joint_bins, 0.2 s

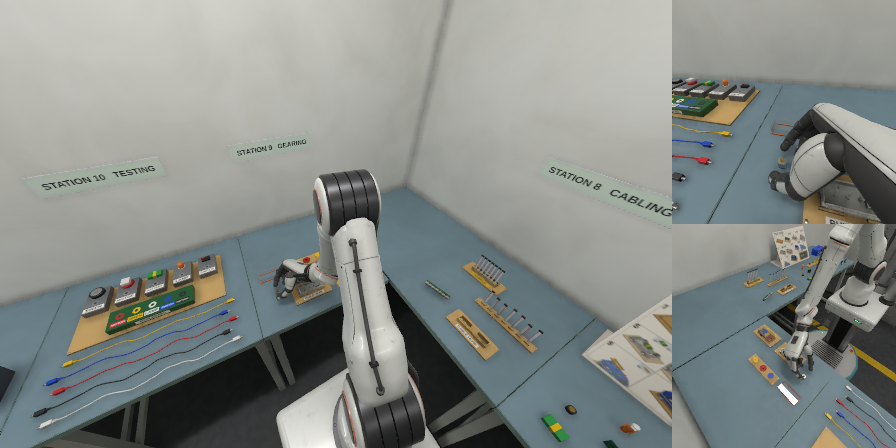R joints 13 33 129 -47 -46 82, 589 66 47, 7 59 -81, 99 -10 1, 25, tips 21 34 176, 22 99 178, 9 61 106, -14 57 93, -31 56 84. Torso joints 540. Camera 16 115 837, 67 -37 -64, -48 -88 0

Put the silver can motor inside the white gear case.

128 133 123 126 128 129 32 129 134 128 128 122 128 128 128 128 128 128 128 128 128 128 128
